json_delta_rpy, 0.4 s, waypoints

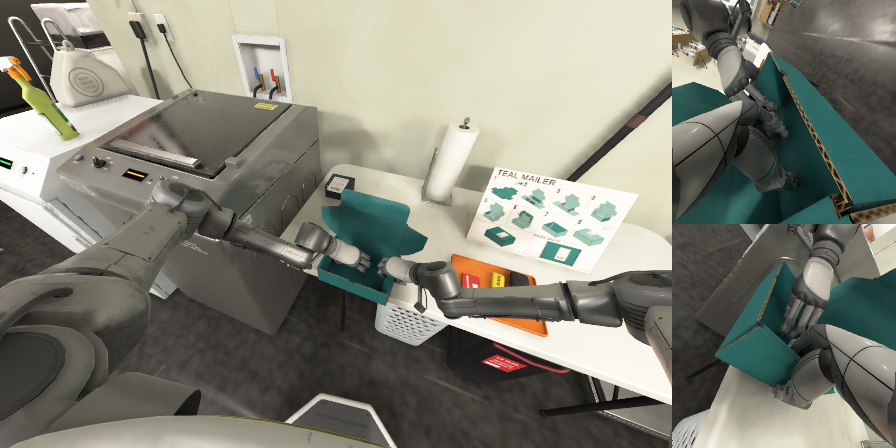R 573 -96 768, 32 -5 -95, 41 91 9, 23, tips 16 34 133, 25 72 135, 7 74 136, -11 76 131. L 604 47 762, 40 -13 -91, 17 98 -7, 59, tips 13 -14 135, 25 -91 136, 7 -88 135, -11 -89 131. Base. Head 11 46. Camera 132 16 1466, 68 13 -72, 19 -98 0

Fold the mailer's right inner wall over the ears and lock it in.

{"right": {"position": {"x": 0.3, "y": -2.6, "z": 1.2}, "rotation": {"roll": 4.2, "pitch": -3.1, "yaw": -0.5}, "grip": 0.00, "thumb": {"thumb_x": 1.3, "thumb_y": 21.8, "thumb_z": -7.5}, "index": {"index_x": -1.1, "index_y": -13.1, "index_z": -3.2}, "middle": {"middle_x": -1.1, "middle_y": -15.2, "middle_z": -4.1}, "ring": {"ring_x": 0.0, "ring_y": -3.8, "ring_z": -0.2}}, "left": {"position": {"x": -0.7, "y": 1.3, "z": -11.1}, "rotation": {"roll": 0.7, "pitch": 0.2, "yaw": 0.2}, "grip": 0.42, "thumb": {"thumb_x": -0.1, "thumb_y": -8.6, "thumb_z": -1.0}, "index": {"index_x": -0.1, "index_y": 4.3, "index_z": -0.4}, "middle": {"middle_x": 0.0, "middle_y": 3.0, "middle_z": 0.0}, "ring": {"ring_x": 0.0, "ring_y": -0.2, "ring_z": 0.0}}, "base": {"forward": 0.2, "left": 0.0, "turn_left": 0.0}}
